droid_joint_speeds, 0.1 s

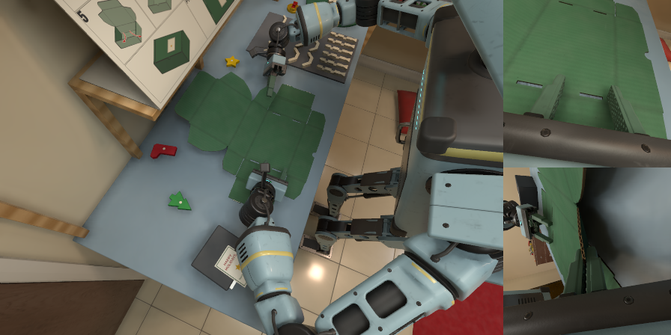R joints 89 45 -87 74 -37 65 -26, 511 -165 32, -19 86 -48, 36 -39 -84, 2. L joints 78 58 -88 112 -57 31 -76, 390 105 17, 0 -87 -50, -100 1 0, 56. Torso joints 422. Base. Camera 369 444 726, 12 -40 -91, -93 -38 5

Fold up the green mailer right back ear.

[-0.48, 0.33, 0.46, 0.55, -0.14, -0.61, -1.36, 1.00, 0.00, 0.00, 0.00, 0.00, 0.00, 0.00, 0.00, 0.49, 0.000, 0.000, 0.000, 0.00]
